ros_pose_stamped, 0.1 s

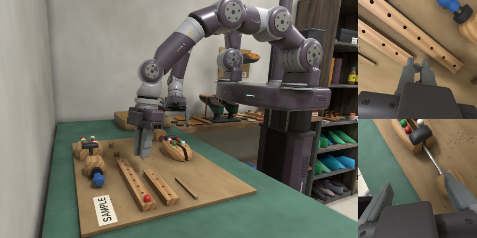R 363 -140 87, 24 59 -77, 92 -39 -1, 94. L 596 138 78, 12 5 -99, 45 -89 1, 15. Base. Camera 778 733 298, -43 -88 -19, -90 44 3
right_pose: {position: {x: 0.3632, y: -0.1401, z: 0.0870}, orientation: {x: -0.785, y: -0.517, z: -0.282, w: 0.191}}
right_gripper: {position: 0.0940}
left_pose: {position: {x: 0.5964, y: 0.1378, z: 0.0780}, orientation: {x: -0.971, y: -0.231, z: -0.064, w: 0.011}}
left_gripper: {position: 0.0145}
base: {forward: 0.0000, left: 0.0000, turn_left: 0.000}

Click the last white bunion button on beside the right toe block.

right_pose: {position: {x: 0.3633, y: -0.1402, z: 0.0870}, orientation: {x: -0.785, y: -0.517, z: -0.282, w: 0.191}}
left_pose: {position: {x: 0.5505, y: 0.1142, z: 0.0872}, orientation: {x: -0.920, y: -0.388, z: -0.053, w: 0.021}}
left_gripper: {position: 0.0000}
base: {forward: 0.0000, left: 0.0001, turn_left: 0.000}
